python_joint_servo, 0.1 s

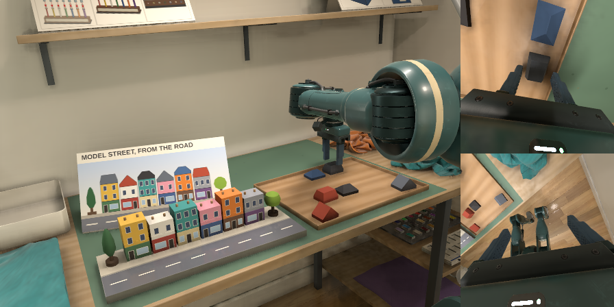R joints 137 65 -107 117 123 -99 60, 347 -262 1098, 1 12 -99, -12 -99 -12, 110. L joints 85 14 -98 55 92 -80 -32, 590 109 831, 0 0 -100, 96 29 0, 55. Torso joints 343. Base. Camera -556 619 1290, 94 -13 -32, -16 -98 -7
right.servo_j([2.389, 1.143, -1.871, 2.037, 2.142, -1.723, 1.040])
right.gripper.move(0.110)
left.servo_j([1.492, 0.250, -1.713, 0.960, 1.598, -1.398, -0.560])
left.gripper.move(0.055)
torso.move(0.343)
base.move(0.000, 0.000, 0.000)

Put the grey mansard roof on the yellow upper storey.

right.servo_j([2.382, 1.148, -1.873, 2.045, 2.135, -1.716, 1.041])
left.servo_j([1.483, 0.245, -1.715, 0.948, 1.595, -1.390, -0.566])
torso.move(0.347)
